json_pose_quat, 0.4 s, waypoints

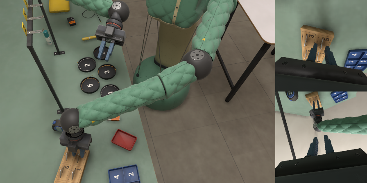R 759 -39 1171, 93 21 -31, -24 97 -5, 20. L 1072 14 910, 25 9 -96, -31 95 0, 24. Camera 1231 341 1853, -49 -23 -84, -48 88 4
{"right": {"position": [0.759, -0.039, 1.171], "rotation": [0.585, -0.111, 0.802, 0.051], "gripper": 0.020}, "left": {"position": [1.072, 0.014, 0.910], "rotation": [0.132, -0.156, 0.979, 0.023], "gripper": 0.024}}

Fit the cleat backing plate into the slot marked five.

{"left": {"position": [1.062, 0.009, 0.975], "rotation": [0.132, -0.155, 0.979, 0.022]}}
